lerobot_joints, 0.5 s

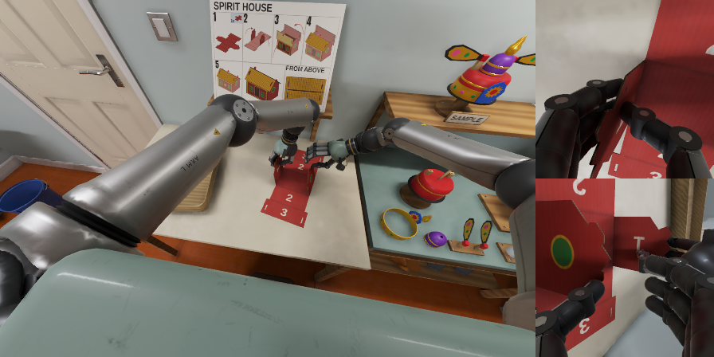R joints 79 38 -100 72 -39 36 45, 630 -91 139, 1 77 -64, 1 64 77, 39, tips 0 -29 145, 23 28 146, 0 28 147, -23 28 147. L joints 89 -14 -133 37 -68 26 -129, 648 39 78, 2 17 -99, -9 -98 -17, 0, tips 0 3 142, 23 -7 146, 0 -9 147, -23 -14 144. Torso joints 707. Base. Camera 126 10 703, 56 9 -82, 16 -99 0
{"right_j1.pos": 79.4, "right_j2.pos": 38.0, "right_j3.pos": -99.6, "right_j4.pos": 72.1, "right_j5.pos": -38.8, "right_j6.pos": 36.5, "right_j7.pos": 45.4, "right_grip.pos": 31, "right_thumb_x.pos": 0.0, "right_thumb_y.pos": -29.3, "right_thumb_z.pos": 145.1, "right_index_x.pos": 23.0, "right_index_y.pos": 27.7, "right_index_z.pos": 146.5, "right_middle_x.pos": 0.0, "right_middle_y.pos": 27.6, "right_middle_z.pos": 147.0, "right_ring_x.pos": -23.0, "right_ring_y.pos": 27.8, "right_ring_z.pos": 147.0, "left_j1.pos": 89.3, "left_j2.pos": -13.8, "left_j3.pos": -133.5, "left_j4.pos": 37.4, "left_j5.pos": -68.3, "left_j6.pos": 26.5, "left_j7.pos": -129.2, "left_grip.pos": 0, "left_thumb_x.pos": 0.0, "left_thumb_y.pos": 2.9, "left_thumb_z.pos": 141.6, "left_index_x.pos": 23.0, "left_index_y.pos": -7.2, "left_index_z.pos": 145.7, "left_middle_x.pos": 0.0, "left_middle_y.pos": -9.4, "left_middle_z.pos": 147.1, "left_ring_x.pos": -23.0, "left_ring_y.pos": -14.5, "left_ring_z.pos": 143.8, "t1.pos": 707.4, "forward.pos": 0.0, "left.pos": 0.0, "turn_left.pos": 0.0}

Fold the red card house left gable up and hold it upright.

{"right_j1.pos": 79.4, "right_j2.pos": 37.8, "right_j3.pos": -99.7, "right_j4.pos": 71.9, "right_j5.pos": -38.9, "right_j6.pos": 36.6, "right_j7.pos": 45.4, "right_grip.pos": 31, "right_thumb_x.pos": 0.0, "right_thumb_y.pos": -28.7, "right_thumb_z.pos": 144.8, "right_index_x.pos": 23.0, "right_index_y.pos": 27.7, "right_index_z.pos": 146.7, "right_middle_x.pos": 0.0, "right_middle_y.pos": 28.1, "right_middle_z.pos": 146.7, "right_ring_x.pos": -23.0, "right_ring_y.pos": 28.4, "right_ring_z.pos": 147.1, "left_j1.pos": 90.3, "left_j2.pos": -12.1, "left_j3.pos": -131.8, "left_j4.pos": 42.2, "left_j5.pos": -65.4, "left_j6.pos": 25.0, "left_j7.pos": -132.0, "left_grip.pos": 0, "left_thumb_x.pos": 0.0, "left_thumb_y.pos": -14.1, "left_thumb_z.pos": 132.6, "left_index_x.pos": 23.0, "left_index_y.pos": 8.0, "left_index_z.pos": 138.7, "left_middle_x.pos": 0.0, "left_middle_y.pos": 12.6, "left_middle_z.pos": 135.1, "left_ring_x.pos": -23.0, "left_ring_y.pos": -9.4, "left_ring_z.pos": 141.3, "t1.pos": 706.8, "forward.pos": 0.1, "left.pos": 0.2, "turn_left.pos": 0.0}
